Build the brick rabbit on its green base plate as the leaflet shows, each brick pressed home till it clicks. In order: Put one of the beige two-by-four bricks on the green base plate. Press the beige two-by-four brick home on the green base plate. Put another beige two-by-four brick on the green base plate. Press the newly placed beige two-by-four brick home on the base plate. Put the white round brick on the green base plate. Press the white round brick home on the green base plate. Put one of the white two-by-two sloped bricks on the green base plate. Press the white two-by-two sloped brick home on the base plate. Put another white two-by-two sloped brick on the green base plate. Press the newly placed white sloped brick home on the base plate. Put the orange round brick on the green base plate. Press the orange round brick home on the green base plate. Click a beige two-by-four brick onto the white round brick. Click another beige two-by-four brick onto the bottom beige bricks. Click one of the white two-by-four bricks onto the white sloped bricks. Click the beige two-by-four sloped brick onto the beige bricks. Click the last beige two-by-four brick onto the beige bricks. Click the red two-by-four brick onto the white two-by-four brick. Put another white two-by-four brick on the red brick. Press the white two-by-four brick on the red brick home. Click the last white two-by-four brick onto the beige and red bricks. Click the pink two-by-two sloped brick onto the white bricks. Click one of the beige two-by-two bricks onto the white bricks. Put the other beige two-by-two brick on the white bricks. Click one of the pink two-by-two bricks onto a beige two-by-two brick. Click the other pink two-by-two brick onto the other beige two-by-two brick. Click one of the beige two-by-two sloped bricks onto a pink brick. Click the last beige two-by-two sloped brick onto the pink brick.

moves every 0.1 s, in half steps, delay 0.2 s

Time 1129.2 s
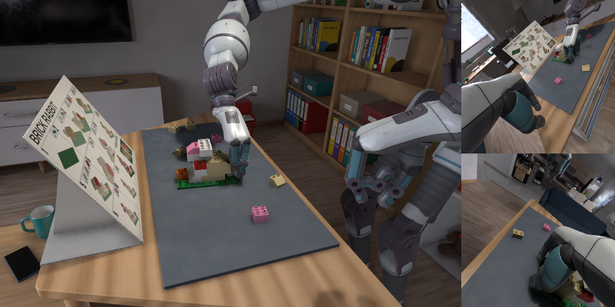C528 R507610437501600497522497403023t522528653i522588655m508554593e513510565 L561573353500600500598500478004t522460653i524425655m509446593e687484307

R513484505
R519464503
R518464505
hold
hold
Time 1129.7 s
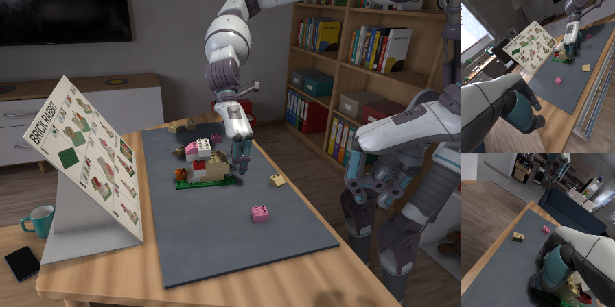C528 R509606438500600497522497403023t522528653i522588655m509554593e512507566 L561573353500600500598500478004t522460653i524425655m509446593e687484307

R501502498
hold
R500498500500502500500t500498500i500502500
R494486506500506500500
R488472514500512500500
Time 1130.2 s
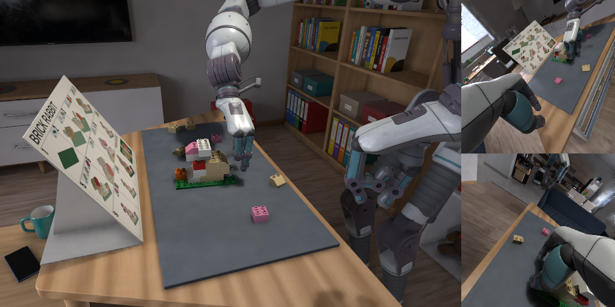C528 R509604438501600497522497403023t522528653i522588655m509554593e512506567 L561573353500600500598500478004t522460653i524425655m509446593e687484307

R480454523500520500500
R473444533500526500500e513460546
R458448550500540500500
R445462566500556500500
R436484581500566500500
